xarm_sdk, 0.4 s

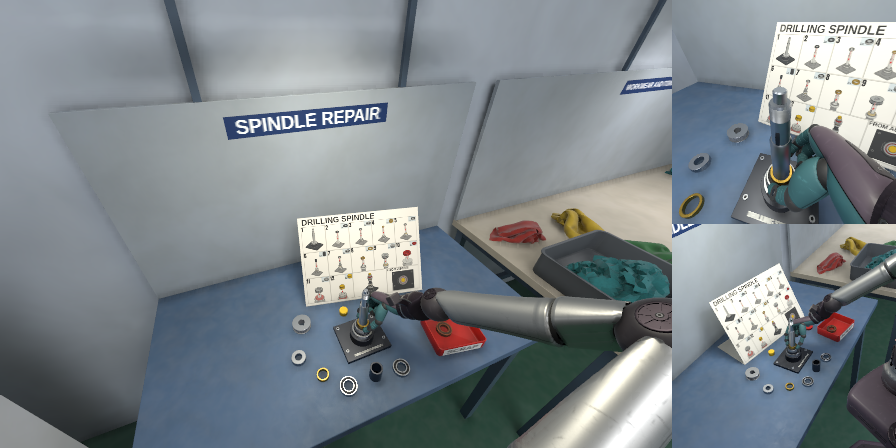R 501 121 84, -23 53 -82, 92 39 0, 22, tips 16 20 125, 15 69 126, 7 45 63, -10 43 56, -22 42 51. Base. Camera 30 160 765, 81 7 -58, 8 -100 0
arm.set_servo_cartesian([501.1, 120.7, 84.2, -180.0, -35.2, 113.1])
arm.set_gripper_position(197)
arm.move_thumb(16.1, 19.6, 124.7)
arm.move_index(14.9, 69.1, 125.6)
arm.move_middle(6.6, 44.6, 63.0)
arm.move_ring(-10.1, 42.7, 56.2)
arm.move_little(-21.7, 41.5, 51.1)
base.move(0.0, 0.0, 0.0)

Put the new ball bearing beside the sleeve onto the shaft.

arm.set_servo_cartesian([506.2, 107.7, 93.8, -179.9, -35.2, 113.1])
arm.set_gripper_position(408)
arm.move_thumb(15.0, 5.3, 124.7)
arm.move_index(14.7, 88.0, 125.3)
arm.move_middle(6.6, 43.8, 72.9)
arm.move_ring(-10.1, 40.7, 62.2)
arm.move_little(-21.7, 39.5, 56.1)
base.move(-0.1, 0.0, 0.0)
